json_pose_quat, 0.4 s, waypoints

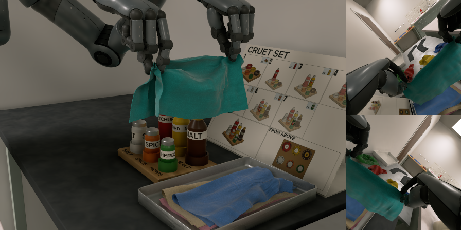R 516 -23 284, 17 -11 -98, 85 -49 20, 0, tips 16 50 121, 25 64 124, 6 45 63, -14 43 57. L 621 139 289, 17 -10 -98, -79 58 -20, 0, tips 16 -46 121, 25 -58 123, 6 -45 63, -14 -43 56. Base. Camera 753 -621 390, -30 91 -28, 95 31 1
{"right": {"position": [0.516, -0.023, 0.284], "rotation": [0.091, 0.861, 0.499, 0.044], "gripper": 0.000, "thumb": [0.016, 0.050, 0.121], "index": [0.025, 0.064, 0.124], "middle": [0.006, 0.045, 0.063], "ring": [-0.014, 0.043, 0.057]}, "left": {"position": [0.621, 0.139, 0.289], "rotation": [0.053, -0.449, 0.888, -0.085], "gripper": 0.000, "thumb": [0.016, -0.046, 0.121], "index": [0.025, -0.058, 0.123], "middle": [0.006, -0.045, 0.063], "ring": [-0.014, -0.043, 0.056]}, "base": [0.000, 0.000, 0.000]}

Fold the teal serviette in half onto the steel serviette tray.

{"right": {"position": [0.555, -0.028, 0.261], "rotation": [0.095, 0.864, 0.493, 0.045], "thumb": [0.019, 0.060, 0.117], "index": [0.024, 0.052, 0.120], "ring": [-0.013, 0.042, 0.057]}, "left": {"position": [0.663, 0.132, 0.269], "rotation": [0.056, -0.444, 0.890, -0.089], "thumb": [0.019, -0.059, 0.116], "index": [0.024, -0.045, 0.118], "ring": [-0.013, -0.043, 0.056]}}
